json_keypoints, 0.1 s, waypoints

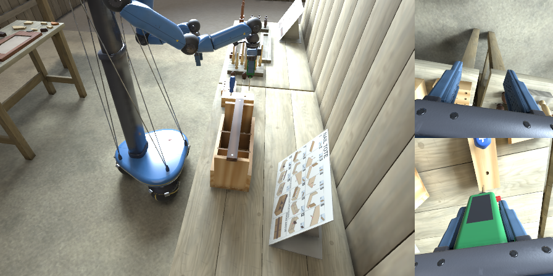R 650 4 268, 5 2 -100, 0 100 2, 46. L 324 238 159, 12 2 -99, 0 100 2, 65. Base. Camera 628 -1305 993, -12 71 -69, 99 16 -1
{"right": {"points": [644.5, 2.4, 387.6, 650.5, -28.6, 267.2, 650.5, 37.4, 268.3]}, "left": {"points": [310.0, 236.4, 278.1, 324.2, 281.0, 159.7, 324.4, 195.7, 158.3]}, "base": [0.0, 0.0, 0.000]}

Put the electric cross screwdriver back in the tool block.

{"right": {"points": [631.5, 20.1, 366.4, 635.2, -8.2, 246.4, 635.4, 48.8, 246.5]}, "left": {"points": [308.3, 236.2, 278.4, 323.5, 280.7, 160.0, 323.3, 195.4, 158.7]}, "base": [0.4, 0.2, 0.000]}
